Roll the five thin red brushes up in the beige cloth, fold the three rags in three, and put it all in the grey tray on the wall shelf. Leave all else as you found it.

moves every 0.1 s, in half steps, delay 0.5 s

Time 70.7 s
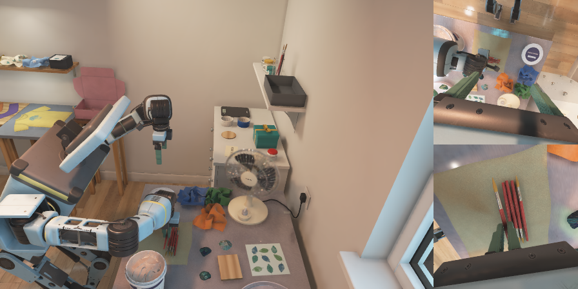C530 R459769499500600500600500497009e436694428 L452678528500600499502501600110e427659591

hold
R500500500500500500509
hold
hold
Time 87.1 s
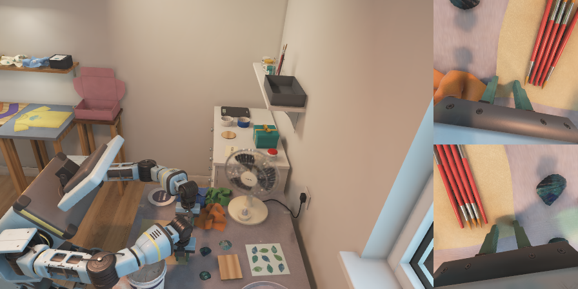C530 R479775475501599511600500497032e418728422 L481776522500599490400500503032e424736577

R500506500500500500497
L502504500500500500497
R500506500500500500497
L500504500500500502497
R500506500500500502497
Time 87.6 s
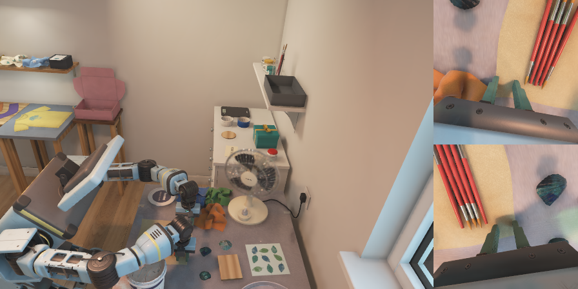C530 R479775475500599511600500497029e418728423 L481776521500599489400500503027e424736577

L500504500500500500497
R500506500500500500497
L502504500502500500497
R500506500500500500497
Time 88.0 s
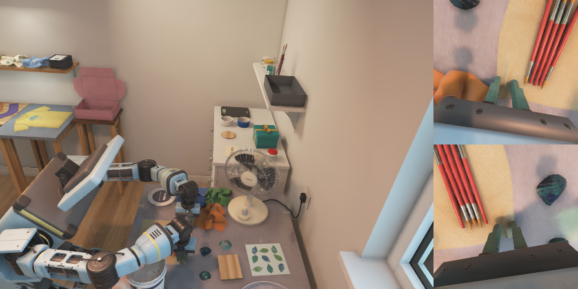C530 R479775475501599511600499497023e418728422 L481776522500599489400500503021e424736577

L500504500500500500497
R500506498500500502497
L500504500500500502497
R500506500500500500497
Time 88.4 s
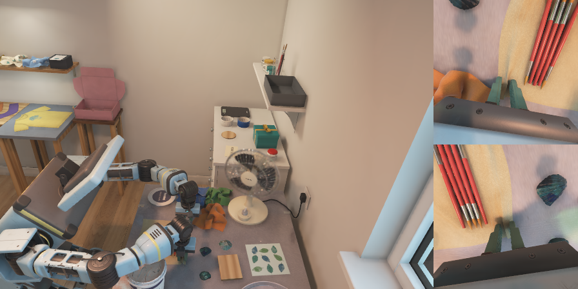C530 R479775475501599510600499497018e418728422 L481776522500599490400500504015e424736577

L502504500500500500497
R500506500502500500497
hold
R500506498500500502500
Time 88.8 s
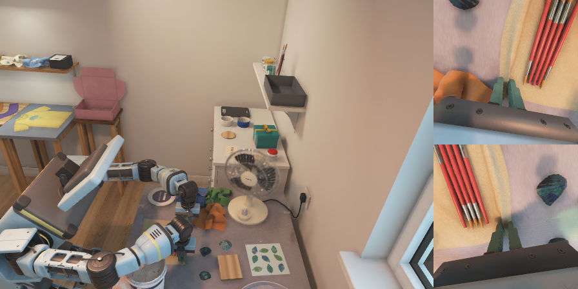C530 R479775475500599510600500497012e418728423 L481776522500599489400500504008e424736577

hold
hold
R500502498 L502502500500498500497
R500498498500500500500 L501498502
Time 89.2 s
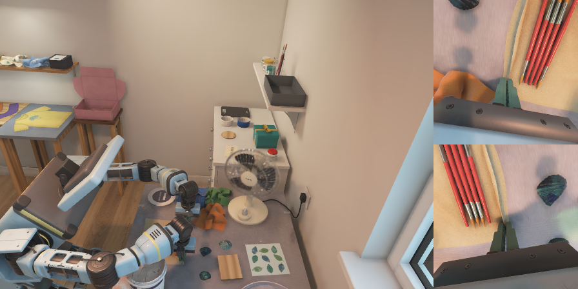C530 R479775475501599511600500497005e418728422 L481776521500599489400500504002e424736577

R498494500499500496500 L500494502501500496500
R496490499500500490500 L496490501500500490505
R496486499499500487500 L494488501499500487500
R496486501499500487497 L496486501499500487500
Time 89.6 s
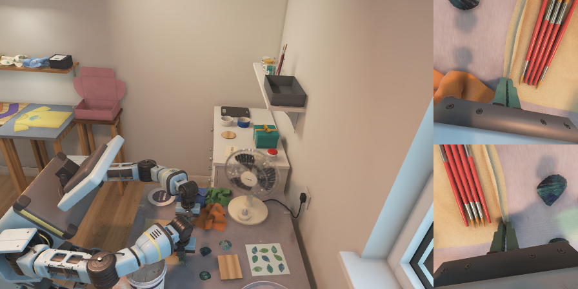C530 R479775475500599511600500497005e418728422 L481776521500599489400500503002e424736577

R496488501501500488500e492482482 L496486501501500488500
R494488499501500488500e491484479 L496488499501500488500
R492484500499500487505 L494486501499500487500
R491484502499500485500 L491486502499500487500
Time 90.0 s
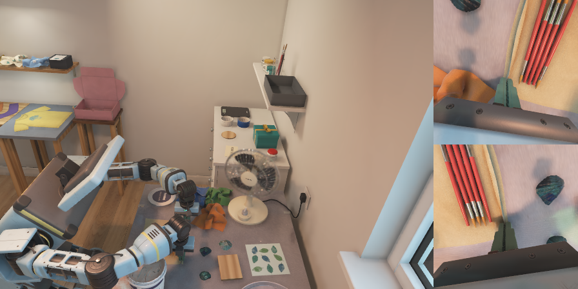C530 R478773475506599510600494497002e417726419 L480774521506599489400506503002e424735581

R490486500499500485500 L489484501499500485500
R488486499499500487500 L487484501499500485500
R490484500499500487500 L488484499499500487500
R489484501499500485500 L489486501499500487500
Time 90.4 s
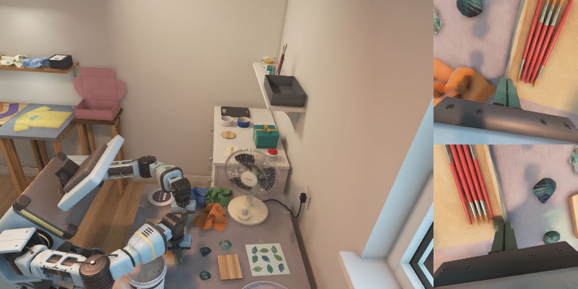C530 R477771475515598510599485497002e414723415 L479772522515598489401515503002e423734585

R487484501499500485500 L487486501499500485500
R487484501501500488500 L487486501499500485500
R492490500 L494490501
R498498500500500498500
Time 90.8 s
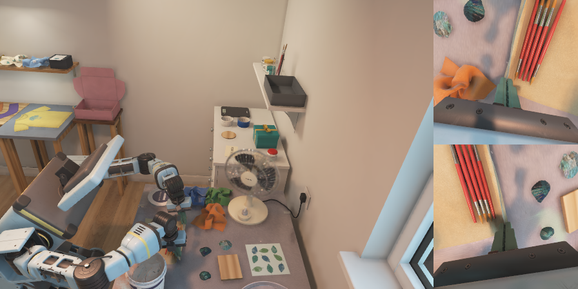C530 R474767475526596510597475497002e412721410 L476768522525596489403526503002e421733590

hold
L500500500
hold
R500500500499500498500 L498500500500500498500
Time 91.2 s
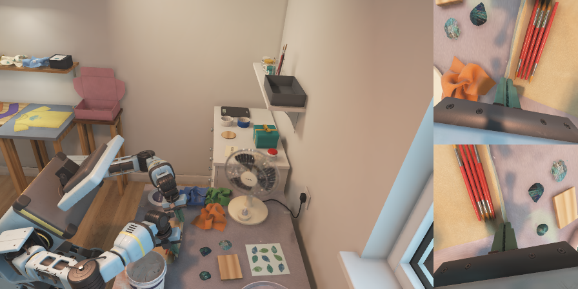C530 R472764475534594510594466497002e410719407 L474765522534593488406534503002e420732594

R494502501498500491500 L494502501500500492500
R487504501499500485500 L489504501499500485500
R485504501500500482500 L485504501500500482500
R484504498500500482500 L484504500500500482500
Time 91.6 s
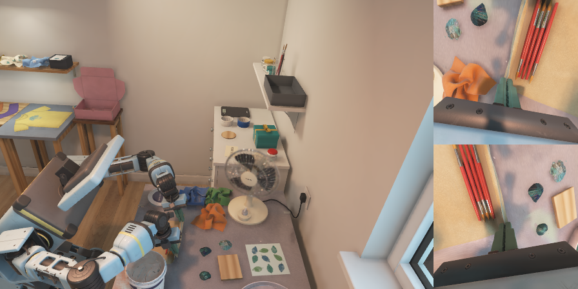C530 R472764475534594510594466497002e410719407 L474765522533594488406534503002e420732594

R484502500498500481500 L485504501500500482500
R485502501498500481500e489494485 L485504501498500481500
R485506501498500481500e489494485 L485506501498500481500
R485510501500500484500 L485510501500500482500e494504515
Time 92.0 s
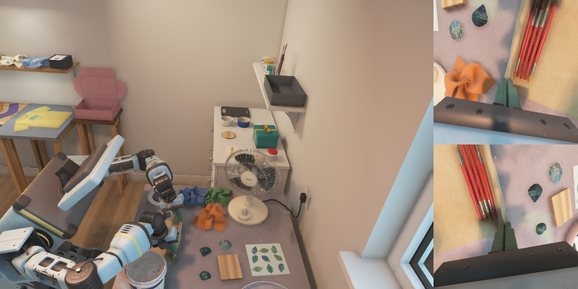C530 R470765476543590509590457497002e408719404 L472766522542590488409542503002e419733597

R485510501500500484500 L487510501500500482500e494504515
R485510501498500481500 L485510501498500481500e492502515
R485510501498500481500 L485512501498500481500e495510513
R485510501500500482500 L485510501500500482500e496508509
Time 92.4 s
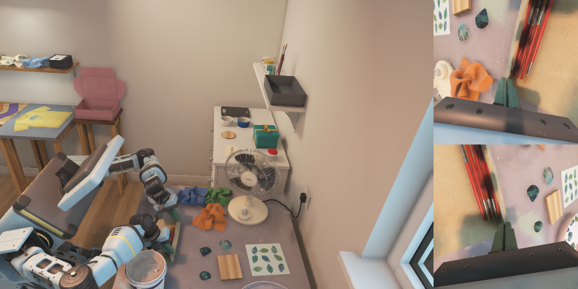C530 R467766476555583508583445497002e406719400 L469767522554583488416555502002e418734601

R485516501500500484500 L485514501499500485500e498516510
R485510501499500485500 L487508501499500485500e498512510
R485514501499500487500 L487514501499500485500e499514506
R487510501499500487500 L488510499499500485500
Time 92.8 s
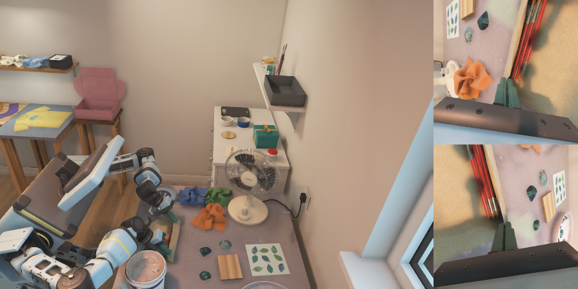C530 R464768476566575508575434497002e405719398 L466769522565575487425566502002e416735604

R492508500500500492500 L492508500
hold
R500500500
L500500500
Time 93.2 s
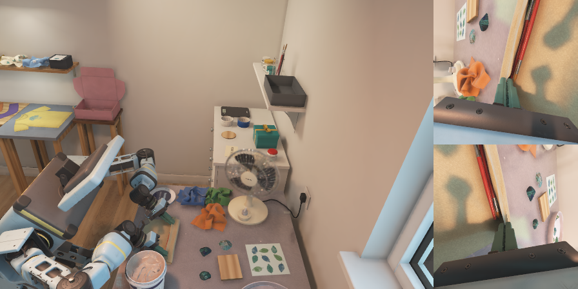C530 R461771476574567508567426497002e405722397 L463772522573567487433574502002e416738606

hold
hold
hold
hold
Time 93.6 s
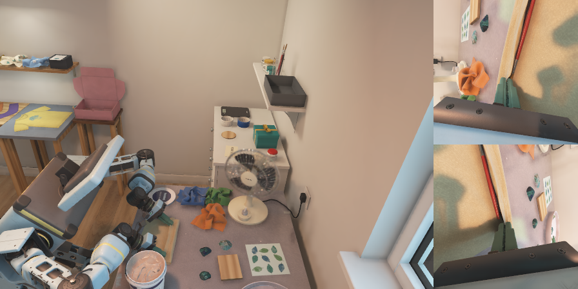C530 R460772476576564508565424497002e405723396 L462773522576564487435576502002e416739606

R496502501 L496500501
R492502500 L492502500
R490502500 L490502500
R492502500 L492502500
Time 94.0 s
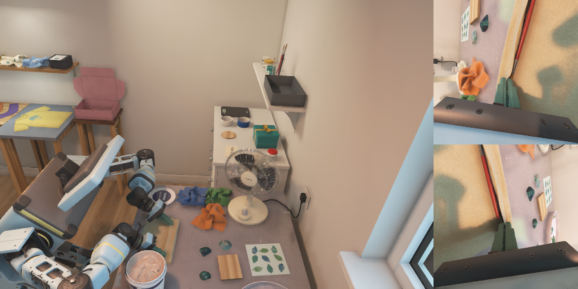C530 R460772476576564508565424497002e405723396 L462773522576564487435576502002e416739606

L496502501
hold
L500500500
hold
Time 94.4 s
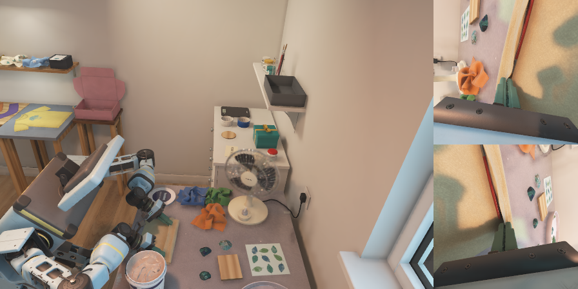C530 R458772476576564508565424497002e405723396 L460773522576564487435576502002e416739606

R500500500500500500512 L500498500500500500512
R500498500
R500496500 L500496500
hold
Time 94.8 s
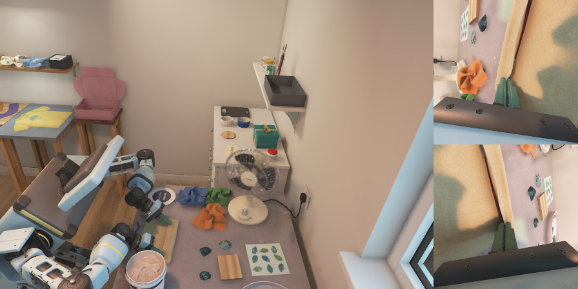C530 R458772476576564508565424497002e405723396 L460773522575564487435576502002e416739606

hold
hold
hold
hold
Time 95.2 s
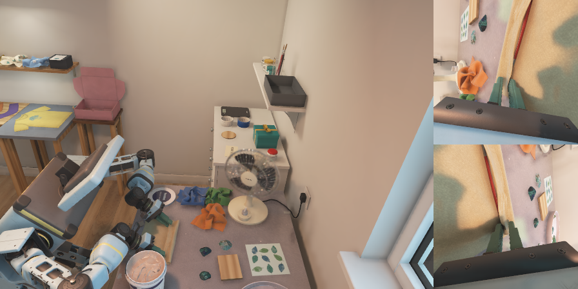C530 R458772476576564508565424497014e405723396 L460773522575564487435576502014e416739606

R487494501 L488496499
R477490502500500502500 L478490499501500504500
R472488503501500504500 L471486499
R474488504501500506500e496482501 L471488499501500506500e500492498
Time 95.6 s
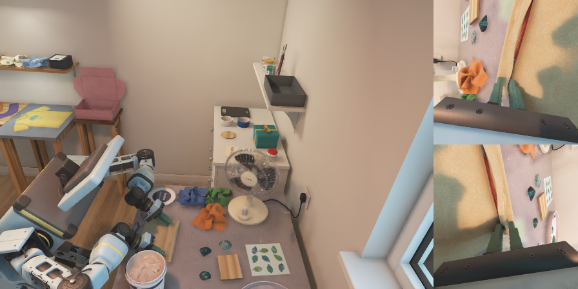C530 R458772476576564508565424497014e405723396 L460773522575564487435576502014e416739606

R482486508501498511500 L481486495497502512500e499484498
R490482514504496516500 L492482492496504516500
R496480516505496520500 L496482491496504517500
R499480514506496518500 L496482491496504517500
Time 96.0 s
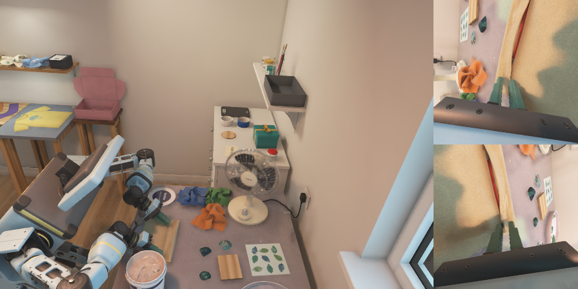C530 R454770476575565508566425497014e405722396 L456771522574566487434575502014e416737606

R498488510503496511500 L497488495497504512500
R500496502
L500500500
R500500500
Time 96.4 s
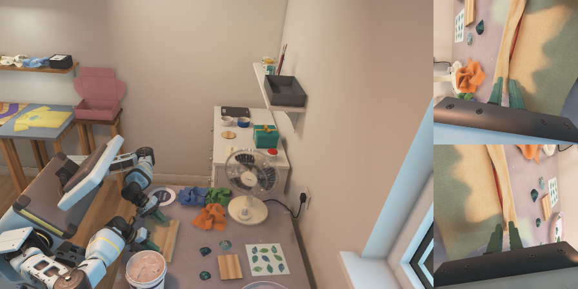C530 R451767479568573511573432497014e404718396 L453767521567573484427568502014e416734606

R502500500501500502540 L502500499500500502540
R512500503505498512540 L509500496497502514540
R521500507509496523540 L519500490494504525538
R525498508509496529530 L526498488492504531500
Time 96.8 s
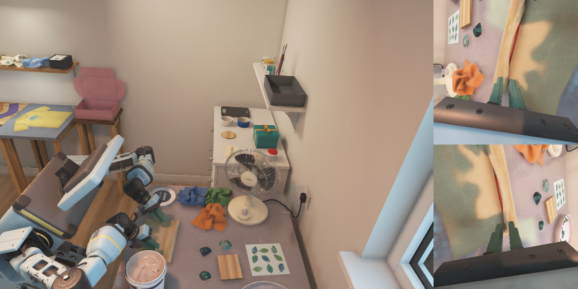C530 R451765480564576514577436497014e403717396 L453766520563576482423564503014e416734606

R524496510511494531500 L524496487492506533500
R524496512511494531500 L522494487490506531500
R526498513511494531500 L524496487490506531500
R528502511509496529500 L527504490492504531500
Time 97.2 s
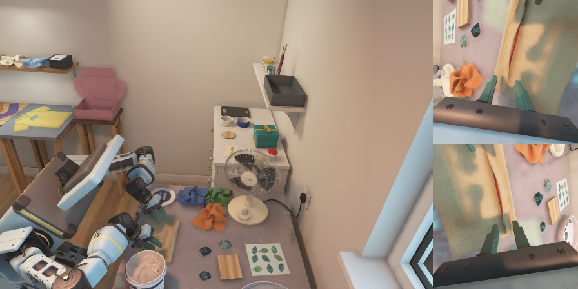C530 R453765481557581517582443496044e404718396 L455766519555581480418557502051e416734605

R529510507509498529500 L530510489494502532500
R532514506507500531500 L530512489494500532500
R533514506507500531500 L529512491495500530500
R531512508507500531500e522510543 L531512491495502530500
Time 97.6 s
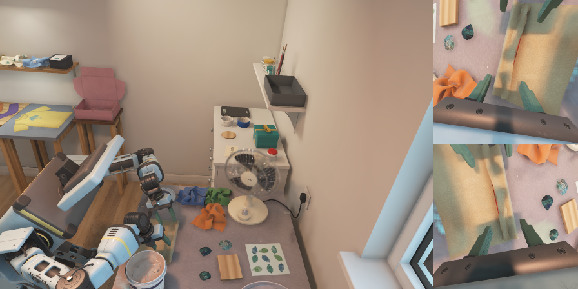C530 R458764483535590526593464497060e406720399 L460765516534590472407536503060e417735602

R528512505507500529500e522514543 L529510491495502528500
R518506502504500516500e516512529 L518506494496500517500
R506502501503500505500e506504510
hold
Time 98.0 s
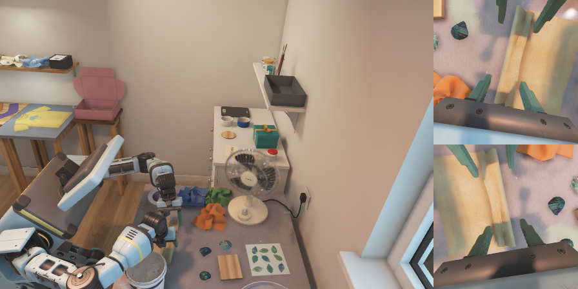C530 R465766485514594532599487496060e411725406 L466767514512594468401513503060e421737594

hold
R502508499 L502508500
R500514500 L500514500
R500518500 L500518500
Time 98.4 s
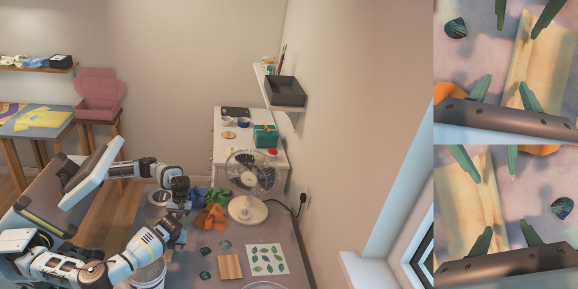C530 R469767486501594535600501497060e414727412 L470768513498594465400499503060e422738588

R500516500 L500516500
R500514500 L500512500
R500510500 L500510500
R500508500 L500508500
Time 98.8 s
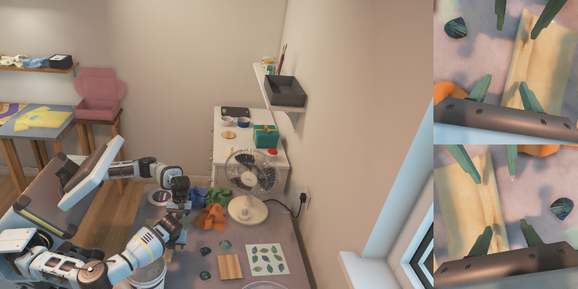C530 R469769486501593536600500496060e414727412 L470770513499594465400500503060e422739588

R500508500 L500508500
hold
hold
hold
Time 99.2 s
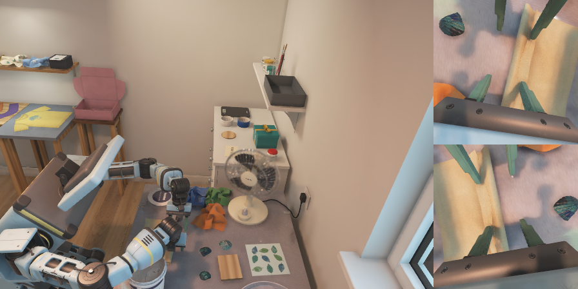C530 R469772486501593535600500496060e414729412 L470772513499594465400500503060e422740588

R500502500 L500504500
R498504500
R494504501 L496504501
R489504501 L489506501
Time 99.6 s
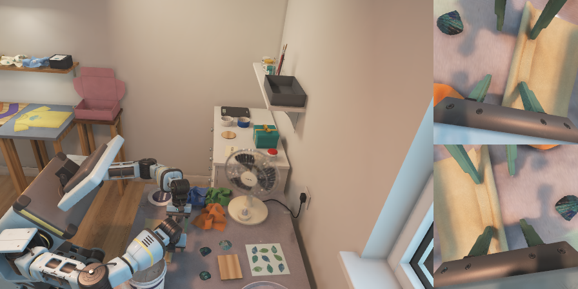C530 R469773486501593536600500496060e414729411 L470773513499594465400500503060e422741589

R487504501 L487506501
R488504499 L487504501
R488504499 L488504499
R488504499 L486506499
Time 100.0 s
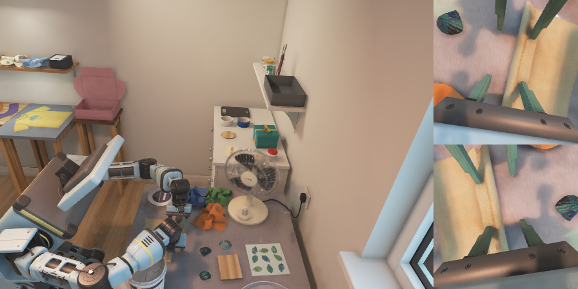C530 R468773486501593536600500496059e414729411 L470774513499594465400500503060e422741589

R487504501 L487506501
R487506501 L487504501
R487506501 L488506499
R488504499 L488506499
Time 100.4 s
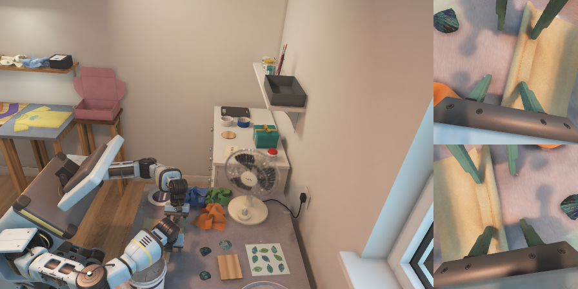C530 R466773486501593536600500496060e413729409 L467774513499594465400500503060e422741591

L492506500
hold
hold
hold
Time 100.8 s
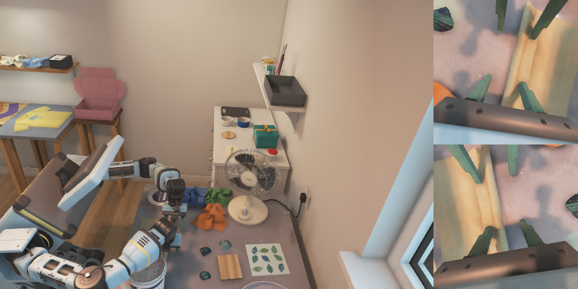C530 R463773486501593536600500496059e413729408 L465774513499594465400500503060e421742592

hold
R508506502 L506504501
R513506505 L513504505
R517504506 L517506506
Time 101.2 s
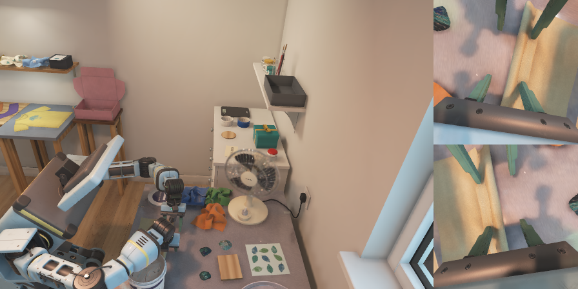C530 R462773486501593536600500496060e412729407 L464774513499594465400500503060e421742593

R519504507 L519504507
R519504507 L519504505
R519504507 L519504507
R519504507 L517504506
R519504507 L519504507
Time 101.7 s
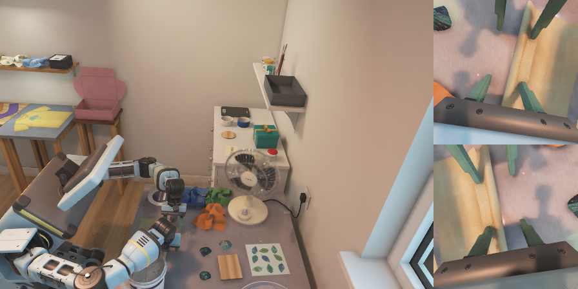C530 R463773487501593536600500496060e413729409 L465774514499594465400500503060e421742592

R519504505 L519504507
R517504506 L517504506
R511504505 L512504503
L506504501
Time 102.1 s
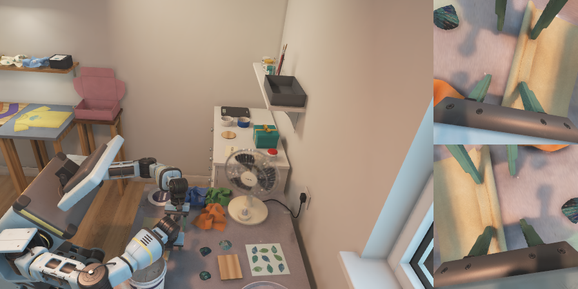C530 R467773488501593536600501496060e415729413 L469774515498594465400500503060e422741591

hold
hold
hold
R502496499 L500496500
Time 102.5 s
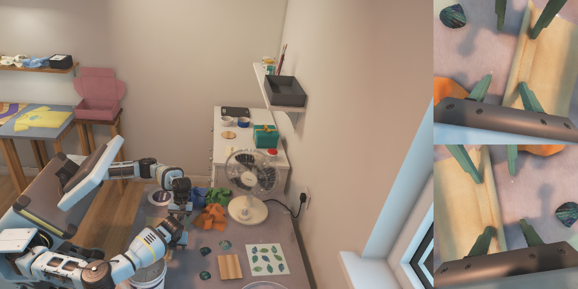C530 R470773490501593536600501496060e416730416 L472774517498594465400500503060e422741590

R502488499 L500488500
R500482500 L500482498
R496482501 L499482498
R487488501 L488488499
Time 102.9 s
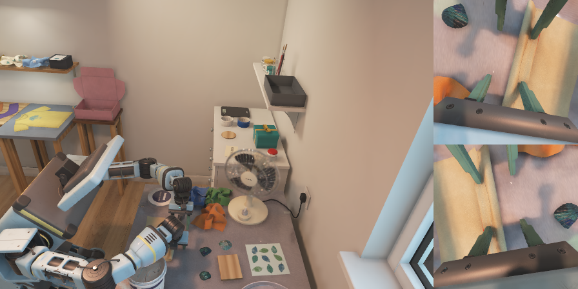C530 R471773490501593536600500496060e416730416 L472774517499594465400500503060e422741590

R479494501 L479494501e496492516
R475498500 L475496502
R477498501 L477498502
R485498501 L485500501
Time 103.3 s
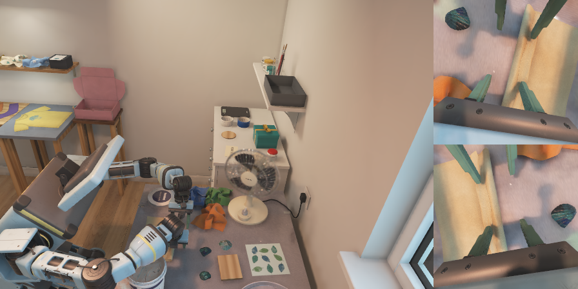C530 R470770490501593536600500496060e416728416 L472771517499594465400500503060e422739590

hold
L500500500
hold
R500502500
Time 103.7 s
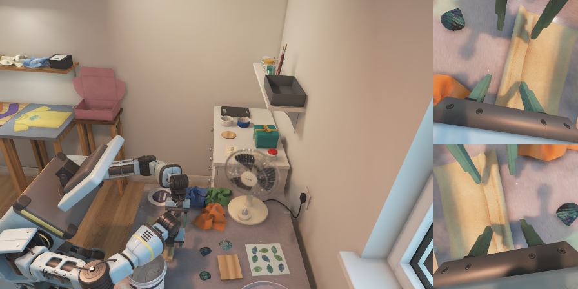C530 R466769490501593535600500496060e415727413 L467770517499594465400500503060e421739593

R498508501 L498508500
R496514501 L496514499
R494518501 L496518501
R494518501e500502498 L498516501
R496516499e500502498 L498516500
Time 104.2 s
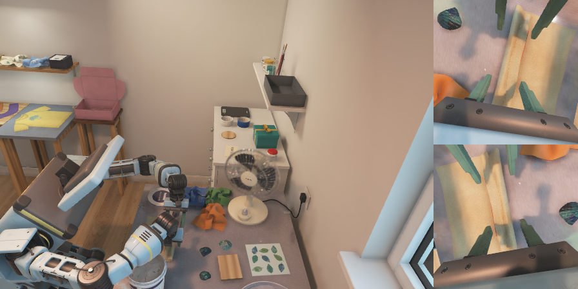C530 R465769490501593535600500496060e414727412 L467770517499594465400500503060e421739594

R500512500e500500500 L500514500
R500512500 L500512500
R500510500 L500508500
L500508500
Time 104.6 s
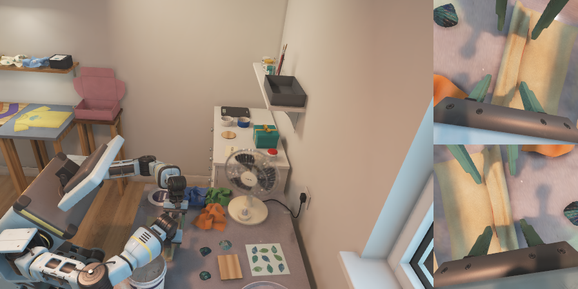C530 R464772490501594535600500496060e414729411 L466773517499594465400500503060e421740595

R500502500
hold
hold
R500500500500500500497 L500500500500500500497
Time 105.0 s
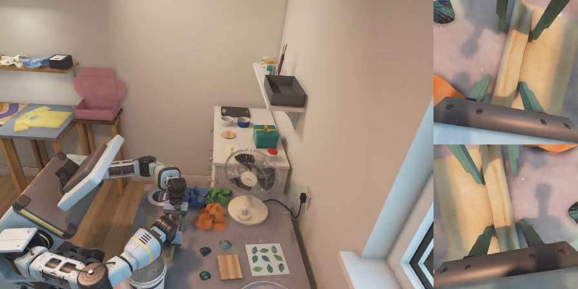C530 R464775490501593535600500496060e414729411 L466775517499594465400500503060e420742595

hold
R500500500500500500497 L500500500500500500497
hold
R500500500500500500497 L500500500500500500497
hold
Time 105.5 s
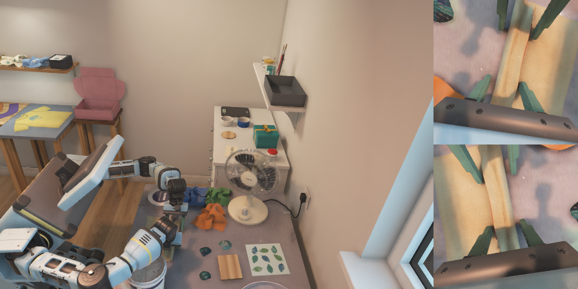C530 R464775490501593535600500496057e414729411 L466776517499594465400500503057e420742595

R500500500500500500497 L500500500500500500497
hold
R500500500500500500497 L500500500500500500497
hold
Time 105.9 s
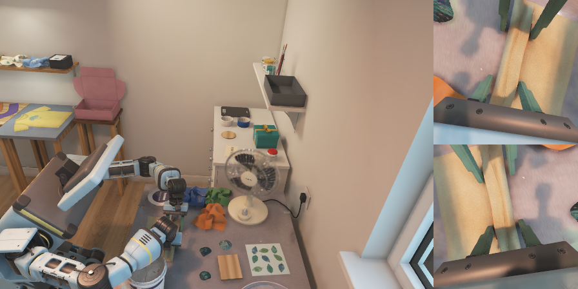C530 R464775490501593535600500496051e414729411 L466776517499594465400500503051e420742595

R500500500500500500497 L500500500500500500497
hold
R500500500500500500497 L500500500500500500497
hold
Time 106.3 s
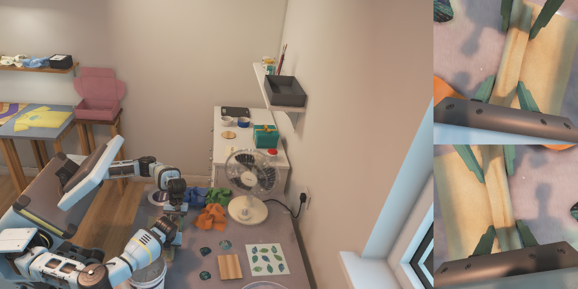C530 R464775490501593535600500496045e414729411 L466776517499594465400500503045e420742595

R500500500500500500497 L500500500500500500497
hold
R500500500500500500497 L500500500500500500497
hold
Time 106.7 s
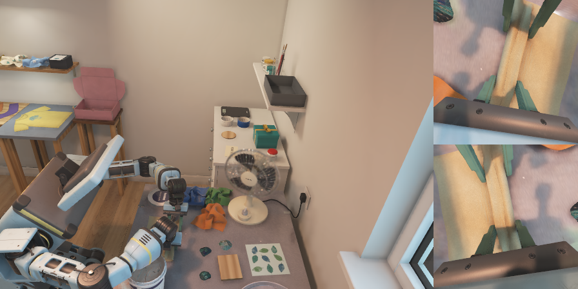C530 R464775490501593536600500496039e414729411 L466776517499594465400500503039e420742595

R500502500 L500502500500500500497
hold
hold
hold
